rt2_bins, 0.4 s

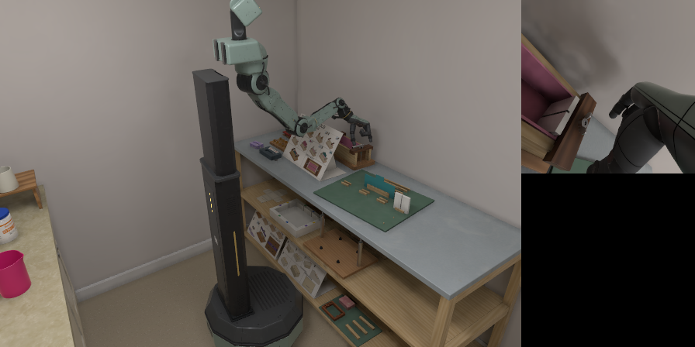R 789 91 174, -4 -44 -90, 99 -11 1, 60, tips 19 2 149, 19 110 150, 8 53 89, -14 48 79. Base. Camera -575 -1562 1080, 35 81 -47, 91 -42 -5

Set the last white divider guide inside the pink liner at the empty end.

0 106 44 135 153 124 74 121 128 128 128 128 128 128 128 128 128 128 128 128 128 128 128
